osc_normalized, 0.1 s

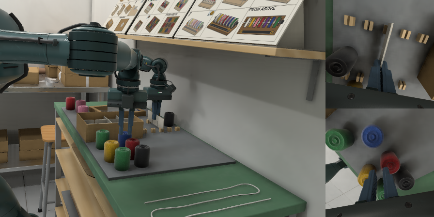R 442 -109 96, 0 0 -100, 99 -17 0, 13. L 625 201 55, 0 0 -100, -99 -16 0, 1. Base. Camera 274 -961 369, 30 93 -22, 95 -29 9

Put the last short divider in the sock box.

[0.000, 0.000, 0.000, 0.000, 0.000, 0.000, 0.76, -0.008, 0.002, 0.052, 0.005, -0.035, 0.001, 0.99, 0.000, 0.000, 0.000]
